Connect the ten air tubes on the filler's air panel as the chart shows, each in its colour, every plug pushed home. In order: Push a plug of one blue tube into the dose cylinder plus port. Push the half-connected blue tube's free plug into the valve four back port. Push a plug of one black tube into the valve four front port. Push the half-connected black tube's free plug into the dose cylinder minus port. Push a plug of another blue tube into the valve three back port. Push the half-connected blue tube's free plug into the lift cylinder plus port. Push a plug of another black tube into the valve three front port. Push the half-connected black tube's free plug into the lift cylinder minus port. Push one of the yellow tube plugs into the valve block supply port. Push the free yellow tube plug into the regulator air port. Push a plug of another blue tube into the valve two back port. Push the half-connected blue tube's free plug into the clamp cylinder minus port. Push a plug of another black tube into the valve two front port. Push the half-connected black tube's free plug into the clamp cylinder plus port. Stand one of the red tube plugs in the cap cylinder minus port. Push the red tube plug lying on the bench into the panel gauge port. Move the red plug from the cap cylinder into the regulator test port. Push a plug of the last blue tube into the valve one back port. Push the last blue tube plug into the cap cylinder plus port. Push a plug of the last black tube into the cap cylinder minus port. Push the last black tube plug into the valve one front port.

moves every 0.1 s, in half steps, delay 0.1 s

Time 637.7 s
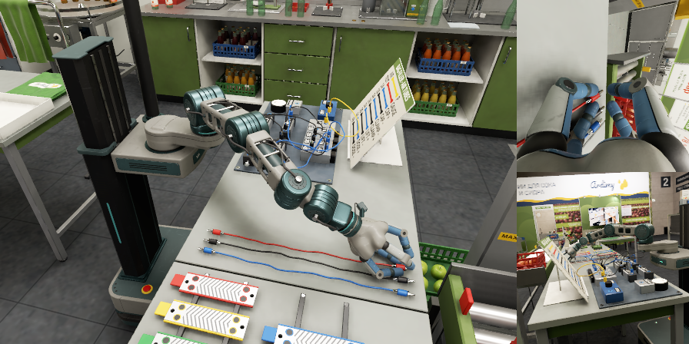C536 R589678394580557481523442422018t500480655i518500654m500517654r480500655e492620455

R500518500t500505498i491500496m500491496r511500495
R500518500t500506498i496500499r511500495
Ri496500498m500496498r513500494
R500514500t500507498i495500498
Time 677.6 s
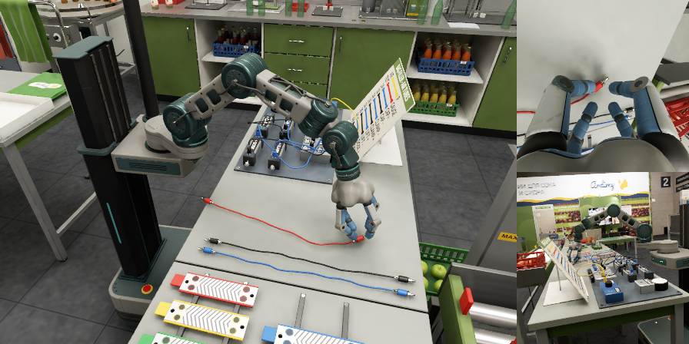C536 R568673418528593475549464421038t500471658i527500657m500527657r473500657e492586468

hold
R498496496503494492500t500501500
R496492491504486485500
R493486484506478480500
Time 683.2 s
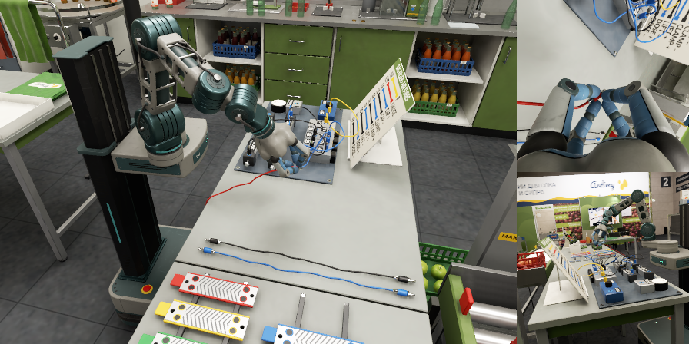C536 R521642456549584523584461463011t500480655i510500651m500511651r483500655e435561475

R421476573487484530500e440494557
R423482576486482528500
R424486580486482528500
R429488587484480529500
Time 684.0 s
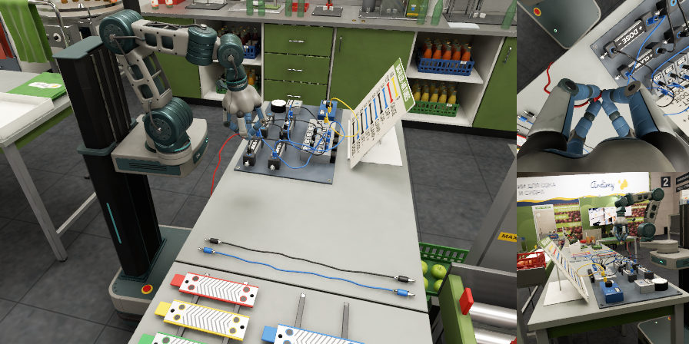C536 R490638492511599509599490496011t500480655i510500651m500511651r483500655e412566490

R496502607481470522500
R504506612482468519500
R515510612481468515500
R523512610478470514500r512499495
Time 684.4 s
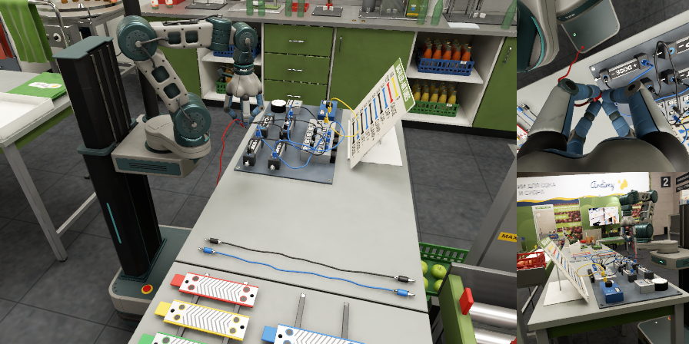C536 R490639514497600495598504519011t500480655i510500651m500511651r483500655e428566485

R529516608476472515500t500507497i499500500m500499500r508499496
R532520606476474515500t500503499i504500502m500504502r502499499
R536524604473476514500t500502499i505500503m500505503r501499499
R537526602472476510500t500504498i503500501m500503501r503499498
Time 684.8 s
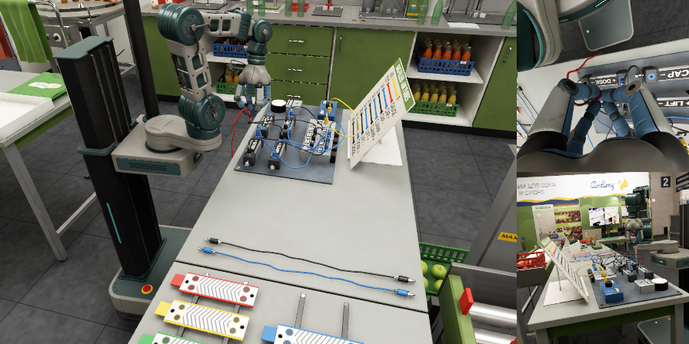C536 R496643537489596475592520535015t500480656i513500653m500513653r481500655e454561506

R536530600471478509500t500505497i499500499m500499499r506499497
R535532592473480508500t500506497i496500498m500496498r509499496
R528532577476486506500t500507497i494500497m500494497r511499495
R523530562482492504500t500508497i494500497m500494497r512499494
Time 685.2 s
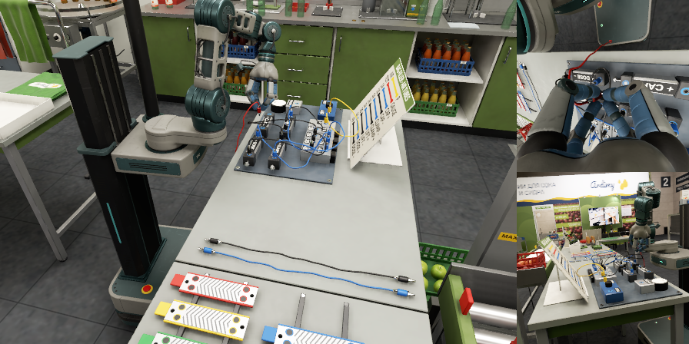C536 R503649556487588455584534542012t500481655i512500652m500512652r482500655e470565539

R515524544487496501500t500509496i494500497m500494497r513499494
R510520528492498501500t500507497i497500498m500497498r510499495
Rt500504498i501500500m500501500r507499497
R501502502t500501499i505500502m500505502r502499499
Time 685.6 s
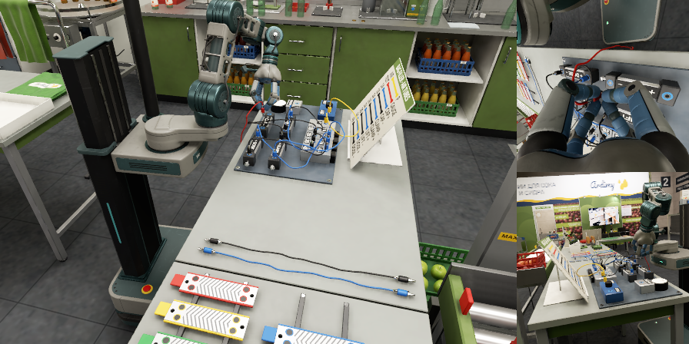C536 R505653563486585449583538541012t500481655i511500652m500511652r482500655e474569553

R499498498499500498500r502499499
Rm500503502r502499499
Rt500503499r503499499
Rr504499499
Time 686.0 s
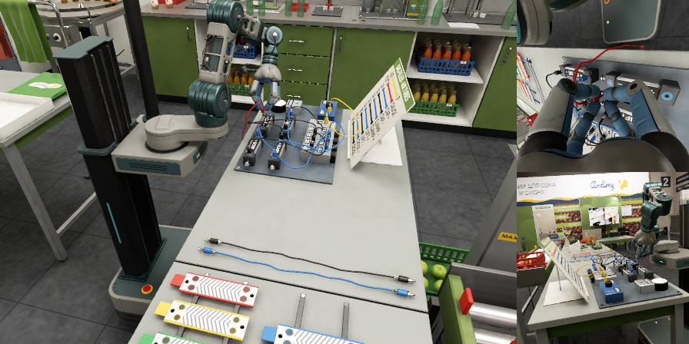C536 R505653563487585448583538541017t500480655i515500653m500515654r481500655e474569553

Rr504499498
R500502500i499500500m500499500r505499498
R499514494498500501500r505499498
R498526486496500502500t500504499m500498499r505499498
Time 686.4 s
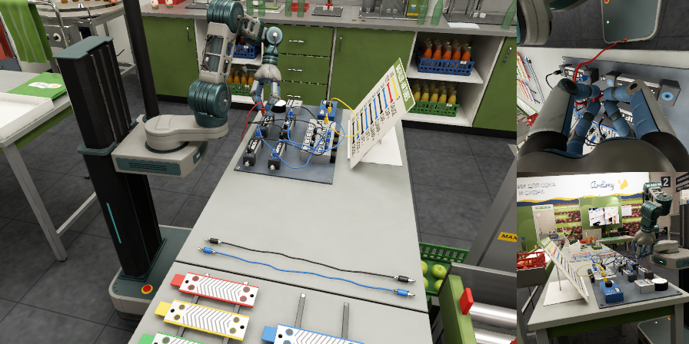C536 R505654562487584448583538541016t500480656i515500653m500515654r482500655e474569553

R499534487495500502500i498500500m500498499r506499498
R499536494495500502500t500506498i496500499m500496498r508499497
R499530498t500507496i494500497m500494497r511499495
R500522500498500501500t500509495i493500496m500493496r512499493
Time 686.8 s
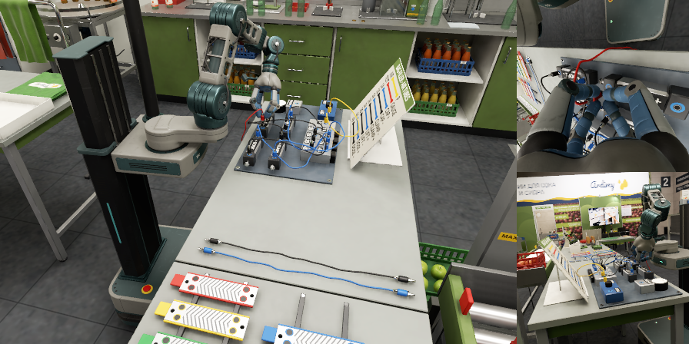C536 R504662560486582444583541539013t500481656i512500653m500512653r482500655e476572553

R502516499t500510495i493500496m500492496r514499492
R501510502t500505498i499500500m500499500r508499496
R500508500t500502500i503500502m500503502r504499499
R499506498t500503499r504499498
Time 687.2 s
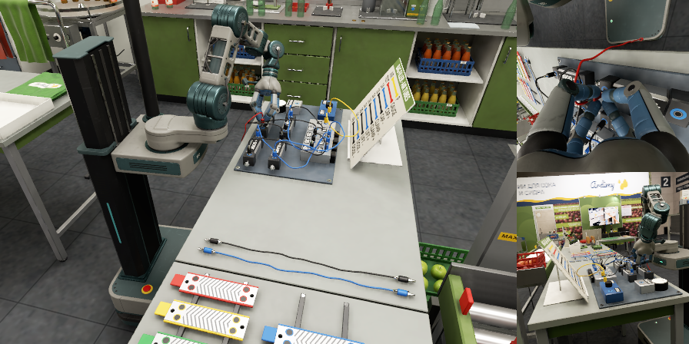C536 R504664560486582444583541539012t500480656i512500653m500512653r482500655e477573554

R500504500r504499498
Ri499500500m500499500r506500498
hold
hold
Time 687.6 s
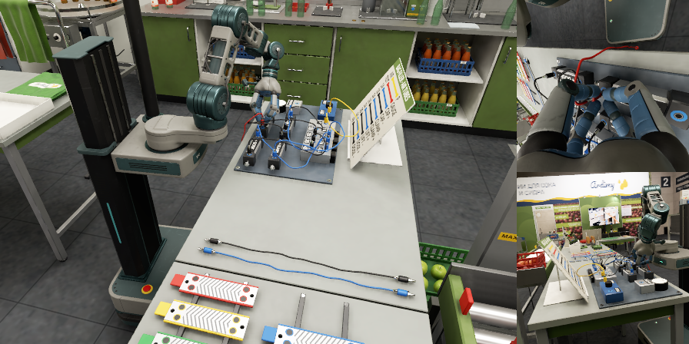C536 R504665560486582444583541539014t500480656i513500654m500513654r482500656e477573554

hold
R500502500
R500504500
Rt500505498i499500499m500499499r507500496
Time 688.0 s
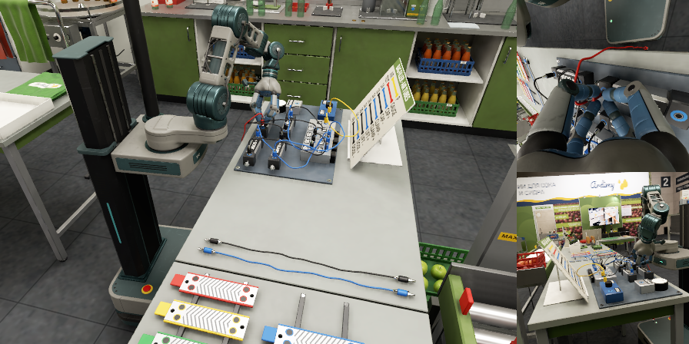C536 R504665560486582444583541539013t500480656i512500654m500513654r482500656e477573554

Rt500507497i497500498m500497498r509500495
Rt500508497i495500497m500495497r511500494
Rt500509496i493500496m500493496r513500493
Rt500510495i492500495m500492495r515500492
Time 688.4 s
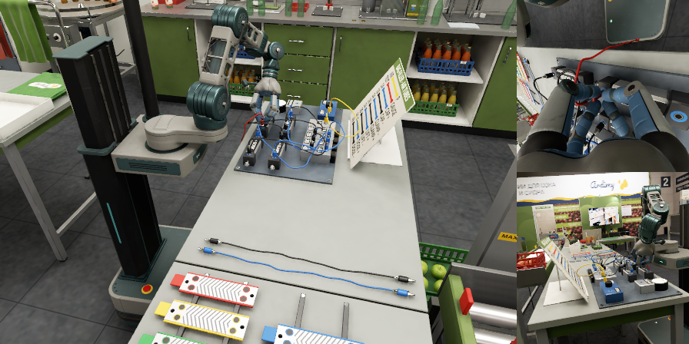C536 R504665560486582444583541539011t500481656i511500652m500511652r483500655e477573554

R502504499t500511494i490500494m500490494r517500491
R502506499t500511495i491500495m500491495
R502508499
R500508500
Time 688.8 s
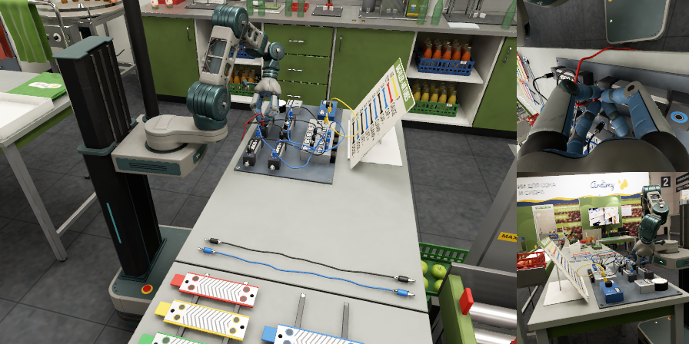C536 R504666560486581444583541539008t500483655i510500652m500510652r485500654e477573554

R499506498
hold
R502504499
hold
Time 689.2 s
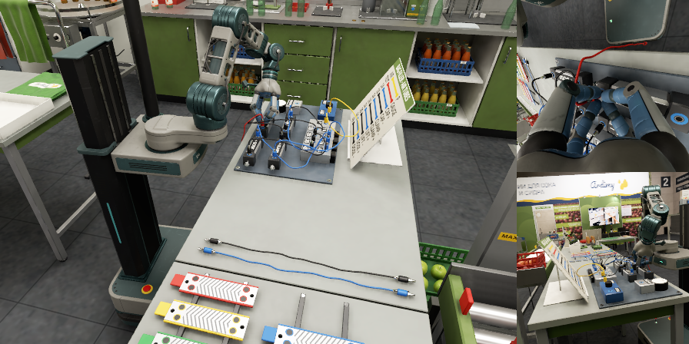C536 R504666560486581444583541539008t500483655i510500652m500510652r484500654e477574554

hold
hold
hold
hold
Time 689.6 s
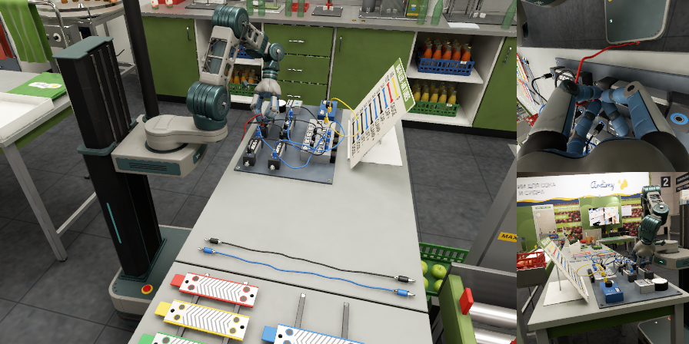C536 R504666560486581444583541539008t500483655i510500652m500510652r484500655e477574554

hold
hold
hold
hold
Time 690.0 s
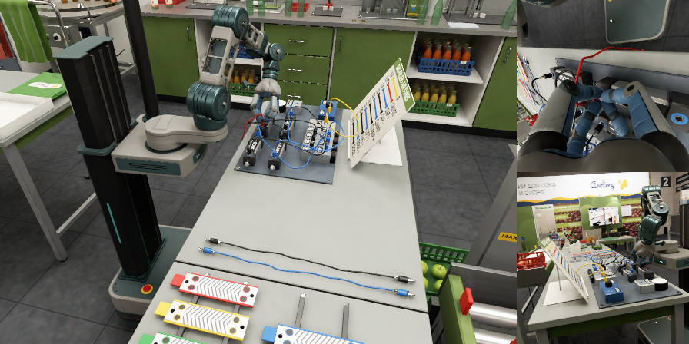C536 R504666560486581444583541539008t500483655i510500652m500510652r484500655e477574554

hold
hold
hold
hold
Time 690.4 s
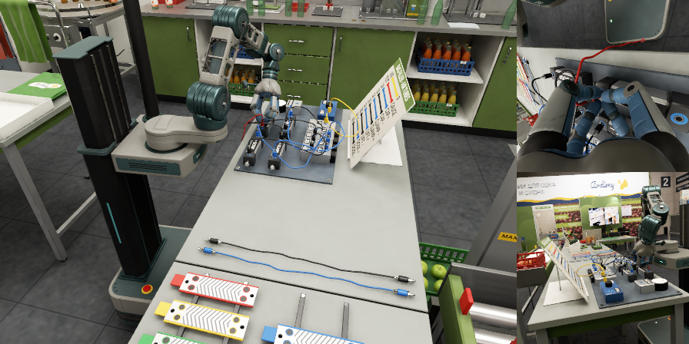C536 R504666560486581444583541539008t500483655i510500652m500510652r484500655e477574554

hold
hold
hold
hold
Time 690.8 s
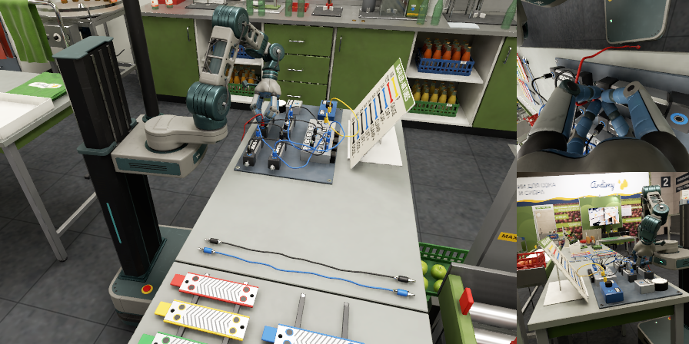C536 R504666560486581444583541539008t500483655i510500652m500510652r484500655e477574554

hold
hold
hold
hold
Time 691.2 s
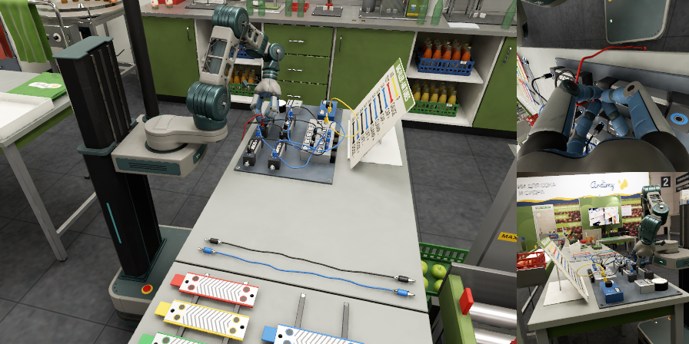C536 R504666560486581444583541539008t500483655i510500652m500510652r484500655e477574554

hold
hold
hold
hold
